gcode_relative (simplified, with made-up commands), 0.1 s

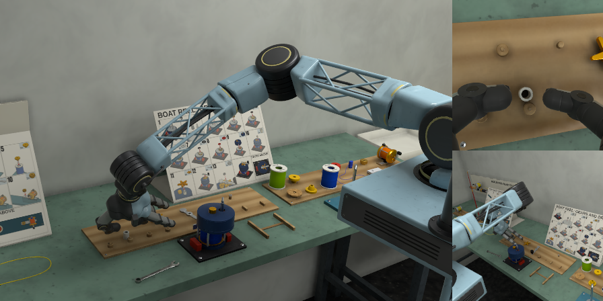R 778 362 38, 46 -23 -86, -29 -95 9, 31, tips 0 -28 158, 30 125 157, 0 26 160, -30 124 158. Base. Camera -475 1153 926, 68 -62 -40, -65 -75 7

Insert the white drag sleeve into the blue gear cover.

G91 G1 X1.1 Y-1.4 Z-3.6
